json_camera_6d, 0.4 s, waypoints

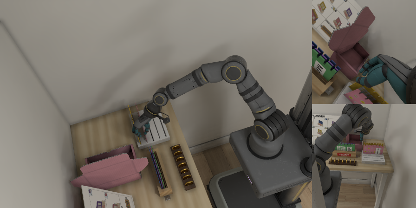R -60 132 1429, 6 65 76, -94 29 -17, 13, tips 13 26 105, 18 52 105, 4 52 105. Base. Camera 2195, -12 -57 -82
{"arm": {"position": [-0.060, 0.132, 1.429], "rotation": [0.328, 0.706, -0.627, -0.943, 0.289, -0.167], "gripper": 0.013, "thumb": [0.013, 0.026, 0.105], "index": [0.018, 0.052, 0.105], "middle": [0.004, 0.052, 0.105]}, "base": [0.000, 0.000, 0.000]}

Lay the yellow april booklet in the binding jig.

{"arm": {"position": [-0.128, 0.028, 1.515], "rotation": [0.288, 0.767, -0.573, -0.956, 0.261, -0.130], "gripper": 0.013, "thumb": [0.013, 0.026, 0.105], "index": [0.018, 0.052, 0.105], "middle": [0.004, 0.052, 0.105]}, "base": [0.000, 0.000, 0.000]}
